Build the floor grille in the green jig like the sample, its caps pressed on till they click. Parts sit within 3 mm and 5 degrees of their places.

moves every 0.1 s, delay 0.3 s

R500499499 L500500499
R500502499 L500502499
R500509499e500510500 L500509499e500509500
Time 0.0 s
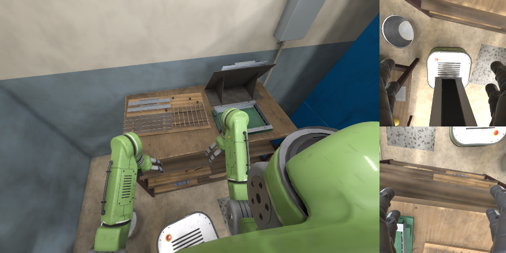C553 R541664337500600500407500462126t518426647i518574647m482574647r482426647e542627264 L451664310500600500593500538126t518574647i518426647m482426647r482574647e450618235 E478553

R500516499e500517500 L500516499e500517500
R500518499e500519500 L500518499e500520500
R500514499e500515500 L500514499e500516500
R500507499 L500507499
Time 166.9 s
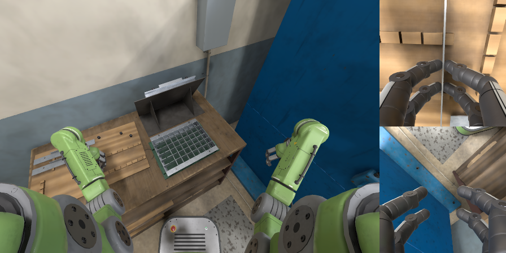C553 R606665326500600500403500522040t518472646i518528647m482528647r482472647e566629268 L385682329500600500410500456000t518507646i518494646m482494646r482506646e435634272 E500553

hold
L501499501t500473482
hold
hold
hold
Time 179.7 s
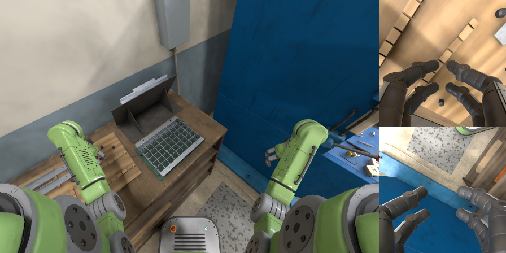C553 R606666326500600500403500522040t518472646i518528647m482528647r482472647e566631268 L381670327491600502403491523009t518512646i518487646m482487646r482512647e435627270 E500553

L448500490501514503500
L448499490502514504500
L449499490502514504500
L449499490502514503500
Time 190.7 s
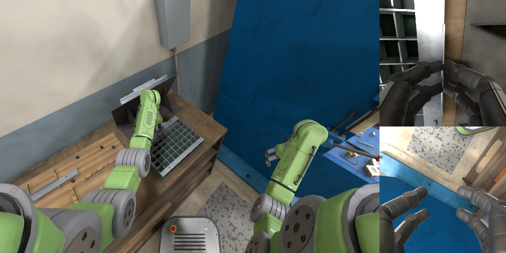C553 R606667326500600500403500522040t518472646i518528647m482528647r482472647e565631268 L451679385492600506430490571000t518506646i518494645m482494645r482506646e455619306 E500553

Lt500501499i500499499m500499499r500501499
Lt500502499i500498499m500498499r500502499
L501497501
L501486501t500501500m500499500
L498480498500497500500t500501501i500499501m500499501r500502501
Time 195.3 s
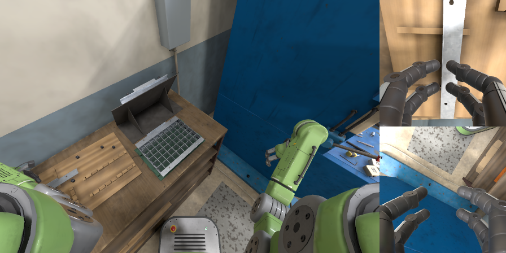C553 R606667326500600500403500522040t518472646i518528647m482528647r482472647e566631268 L324675300500600500567500425008t518512646i518488646m482488646r482512647e397619273 E500553

L501520500
L501517501501500500500
L502512501
L502507500
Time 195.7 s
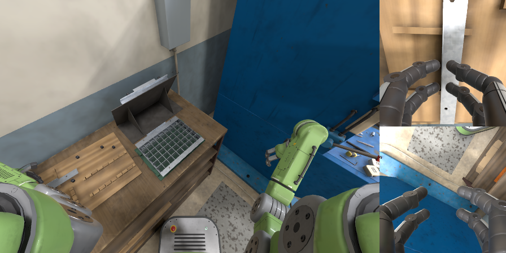C553 R606667326500600500403500522040t518472646i518528647m482528647r482472647e566631268 L324681300500600500567500425008t518512646i518488646m482488646r482512647e397619273 E500553

L502504500
hold
hold
Lt500498501i500502501m500502501r500497500
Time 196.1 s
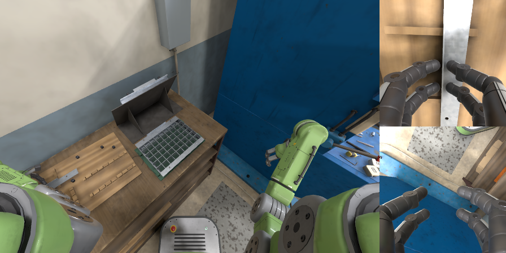C553 R606667326500600500403500522040t518472646i518528647m482528647r482472647e566631268 L324685300500600500567500425008t518512646i518488646m482488646r482512647e397619273 E500553

Lt500496501i500504501m500504501r500495500
Lt500495500r500495500
Lt500494500i500506500m500506500r500495500
Lt500494497i500509496m500509496r500492496
Lt500483490i500525485m500525485r500476486
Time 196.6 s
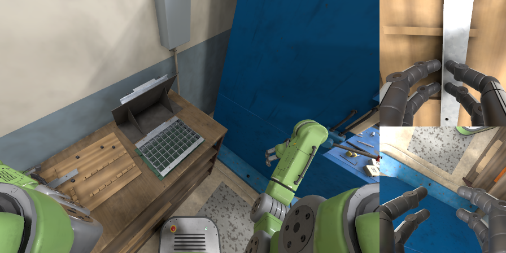C553 R606667326500600500403500522040t518472646i518528647m482528647r482472647e566631268 L324685300500600500567500425002t518508647i518491647m482491647r482509647e397619273 E500553

Lt500473482i500538472m500538472r500463473
Lt500471480i500540468m500540468r500460469
Li500539469m500539469r500461470
hold
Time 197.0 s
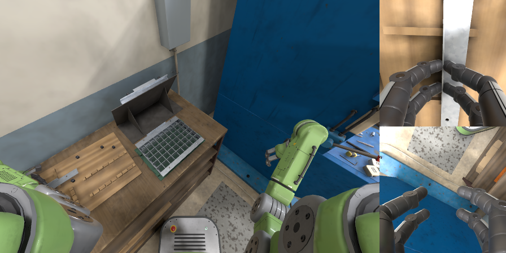C553 R606667326500600500403500522040t518472646i518528647m482528647r482472647e566631268 L324685300500600500567500425000t518506646i518494646m482494646r482506646e397619273 E500553

Li500539470m500539470
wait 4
L502498500
hold
hold
hold
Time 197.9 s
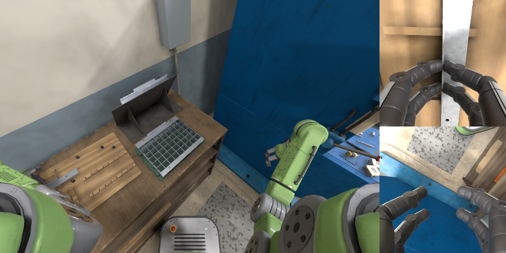C553 R606667326500600500403500522040t518472646i518528647m482528647r482472647e566631268 L324685300500600501567500425000t518505645i518494646m482494646r482505645e397620273 E500553

L502487501
L504474502
L511467504
L521467506
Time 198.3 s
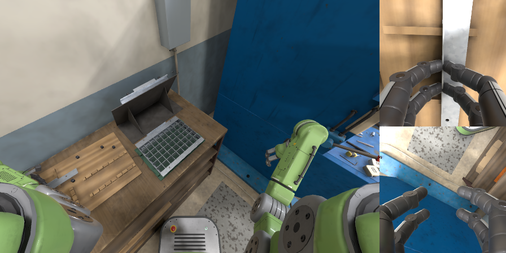C553 R606667326500600500403500522040t518472646i518528647m482528647r482472647e566631268 L324683300500600501567500425000t518505645i518494646m482494646r482505645e397619273 E500553

L533475511
L544486516
L551495518
L553498519
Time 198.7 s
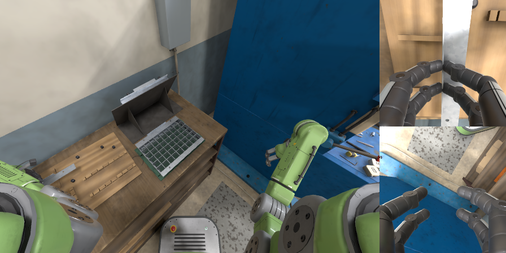C553 R606667326500600500403500522040t518472646i518528647m482528647r482472647e566631268 L332670303499600501567501425000t518505645i518494646m482494646r482505645e403622273 E500553

L553500519
L551501519
L546501517499501499500
L539501514499502499500
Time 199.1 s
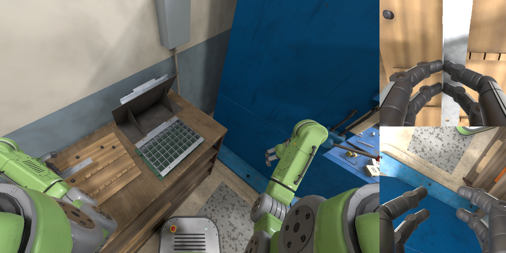C553 R606667326500600499403500522040t518472646i518528647m482528647r482472647e566631268 L353668310499600501567501425000t518505645i518494646m482494646r482505645e417630272 E500553

L531501511499507499500
L526501510499514499500
L529501511500520499500
L536501513500525499500
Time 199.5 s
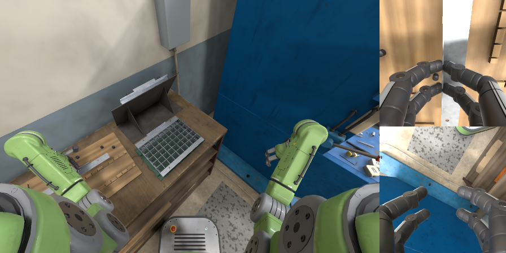C553 R606667326500600500403500522040t518472646i518528647m482528647r482472647e566631268 L369668316499600500563501422000t518505645i518494646m482494646r482505645e427633272 E500553

L542500515500530499500
L546500516499533500500
L547500517499533500500
L547500517500533499500
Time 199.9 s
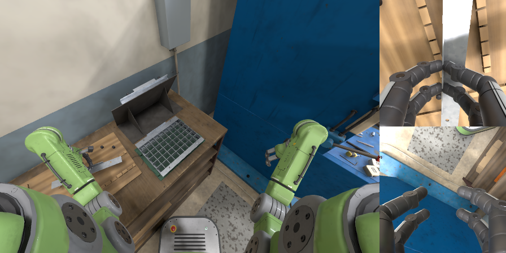C553 R606667326500600499403500522040t518472646i518528647m482528647r482472647e566631268 L384668321500600500531501405000t518505645i518494646m482494646r482505645e435633270 E500553

L546501517500533499500
L546501517500533499500
L547501516500534499500
L547500515500534500500
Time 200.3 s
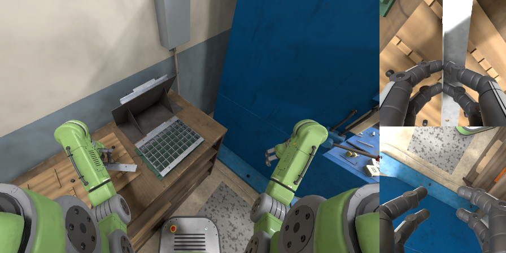C553 R606667326500600499403500522040t518472646i518528647m482528647r482472647e566631268 L406669329499600500475500403000t518505645i518494646m482494646r482505645e443633268 E500553

L547500513500533500500
L548501512499533499500
L548501511499533499500
L548501509500533499500
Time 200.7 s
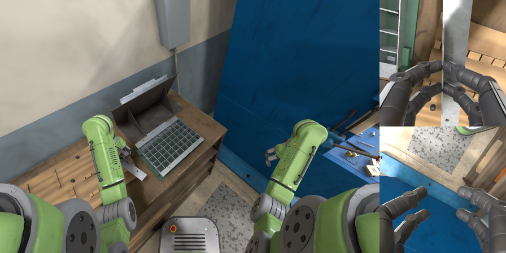C553 R606667326500600499403500522040t518472646i518528647m482528647r482472647e566631268 L426668334499600500431500428000t518505645i518494646m482494646r482505645e448632266 E500553

L548500508500533499500
L549500507500533499500
L548500505500533500500
L549500504500533500500
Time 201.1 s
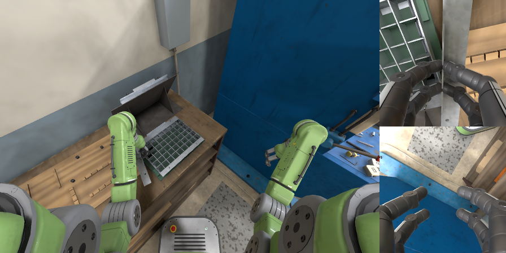C553 R606667326500600499403500522040t518472646i518528647m482528647r482472647e565631268 L445669337500600500406500465000t518505645i518494646m482494646r482505645e452631266 E500553

L549501504500533499500
L548501504500533499500
L548501504500532499500
L547500504500531499500
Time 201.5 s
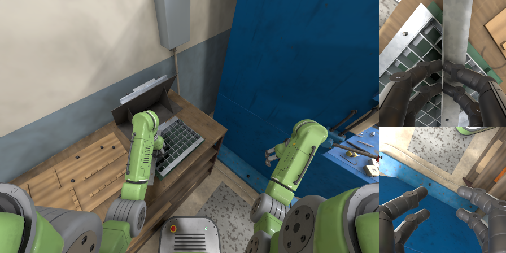C553 R606667326500600500403500522040t518472646i518528647m482528647r482472647e565631268 L468669339499600500402499521000t518505645i518494646m482494646r482505645e456629268 E500553

L541500504500528499500
L534502504500523500500
L527503503500516500500
L523505503500511499500
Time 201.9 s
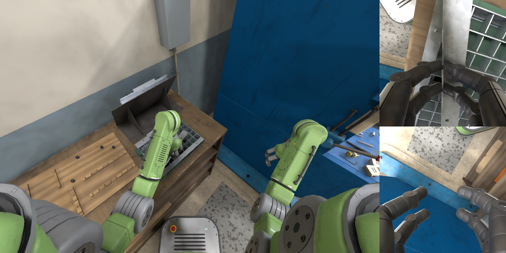C553 R605667326500600499403500522040t518472646i518528647m482528647r482472647e565631268 L486669340499600500421500561000t518505645i518494646m482494646r482505645e461628272 E500553

L518509502500506499500
L513511502
L508508502
hold
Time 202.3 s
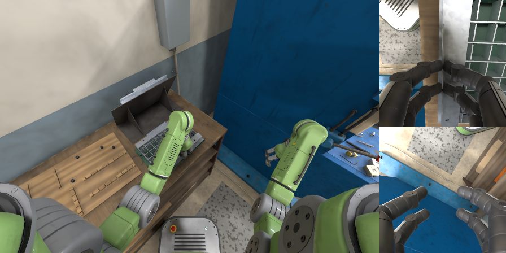C553 R605667326500600500403500522040t518472646i518528647m482528647r482472647e565631268 L495671341499600500430500572000t518505645i518494646m482494646r482505645e465628275 E500553

hold
hold
hold
hold
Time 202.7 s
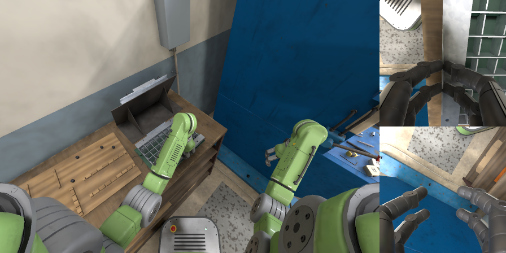C553 R605667326500600500403500522040t518472646i518528647m482528647r482472647e565631268 L496673341500600500430500572000t518505645i518494646m482494646r482505645e466629275 E500553

L501502501
L501503502
hold
hold
hold
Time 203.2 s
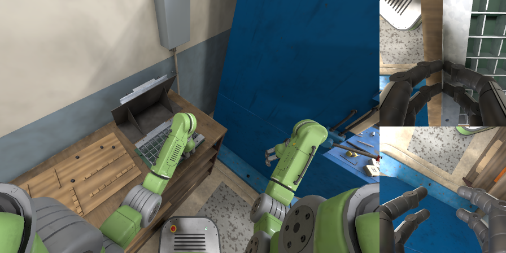C553 R605667326500600500403500522040t518472646i518528647m482528647r482472647e565631268 L496673341500600500430500572000t518505645i518494646m482494646r482505645e465629275 E500553

L500502501
L500505501501500500500
L500506501
L501506501501500501500
L501506502
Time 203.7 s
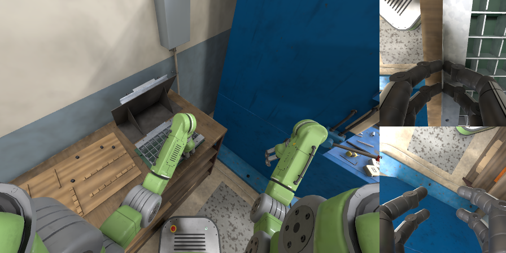C553 R605667326500600500403500522040t518472646i518528647m482528647r482472647e565631268 L496674341500600500430500572000t518505645i518494646m482494646r482505645e465629274 E500553

L501506502500500500500
L501505501
L501506501
L501506501
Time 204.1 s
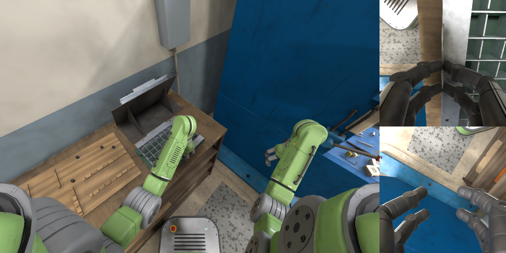C553 R605667326500600500403500522040t518472646i518528647m482528647r482472647e565631268 L496676341500600501430499572000t518505645i518494646m482494646r482505645e465630274 E500553

L501505501
L501504501
L501503501
L501503501
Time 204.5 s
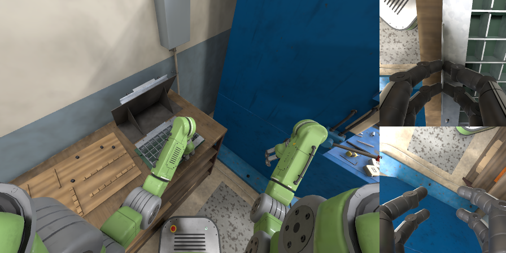C553 R605667326500600500403500522040t518472646i518528647m482528647r482472647e565631268 L496679341500600501430499572000t518505645i518494646m482494646r482505645e465631274 E500553

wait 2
L501502501t500482489i500528482m500528483r500473483
L501501501t500495498i500508497m500507497r500493497
Lt500501500i500499500m500499500r500501500
Lt500501500i500499500m500499500r500501500
Lt500501500i500499500m500499500r500501500
Lt500502499i500498499m500498499r500501499
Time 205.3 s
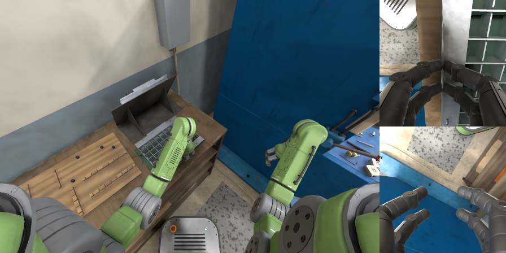C553 R605667326500600500403500522040t518472646i518528647m482528647r482472647e565631268 L496679341500600501430499571000t518507646i518492646m482492646r482507646e465631274 E500553

Lt500502499r500502499
Lt500502499
L501498501i500499500m500499500r500501500
L501491501t500501501i500498501m500498501r500502501
L502487502499500500500t500502501m500498501r500502501
L502488502t500502501i500498501m500498501r500502501
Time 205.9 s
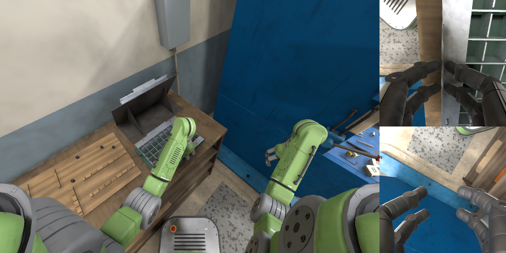C553 R605667326500600500403500522040t518472646i518528647m482528647r482472647e565631268 L496678341500600501430499572004t518510645i518490645m482490645r482510645e465631274 E500553

L501492502
L501497501t500501501
Lm500499500
hold
